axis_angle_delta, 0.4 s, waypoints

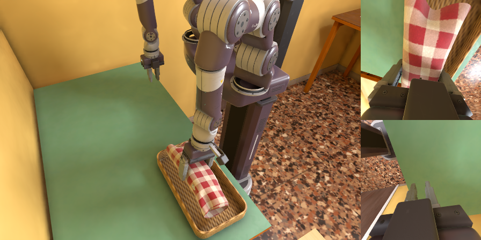R 262 -226 136, 0 0 -100, 100 1 0, 24. L 324 304 110, 18 8 -98, -98 -3 -19, 86. Base. Camera 563 692 799, -31 -64 -70, -90 43 0

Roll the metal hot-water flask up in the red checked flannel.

right position: 0.0 0.0 0.0; rotation: 0.25 -0.48 0.84 0.3
left position: -0.7 -0.3 -5.1; rotation: -0.80 0.59 -0.04 0.3; gripper: 7.7
base: 0.0 0.1 0.0
